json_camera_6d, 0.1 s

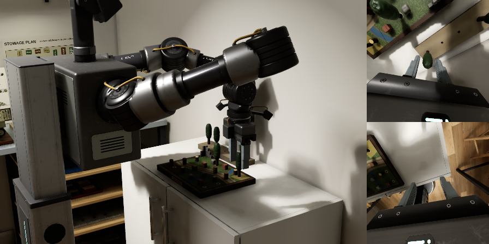R 161 113 1432, 3 96 27, 39 24 -89, 60. L 222 68 1851, 3 96 28, 25 -28 93, 40. Base. Camera 1481, -3 -96 -28
{"right": {"position": [0.161, 0.113, 1.432], "rotation": [0.919, -0.131, 0.372, 0.394, 0.241, -0.887], "gripper": 0.060}, "left": {"position": [0.222, 0.068, 1.851], "rotation": [-0.967, -0.047, 0.251, 0.254, -0.276, 0.927], "gripper": 0.040}, "base": [0.000, 0.000, 0.000]}

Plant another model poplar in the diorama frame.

{"right": {"position": [0.161, 0.113, 1.432], "rotation": [0.919, -0.131, 0.372, 0.394, 0.241, -0.887], "gripper": 0.060}, "left": {"position": [0.223, 0.087, 1.856], "rotation": [-0.967, -0.045, 0.251, 0.253, -0.278, 0.927], "gripper": 0.040}, "base": [0.000, 0.000, 0.000]}
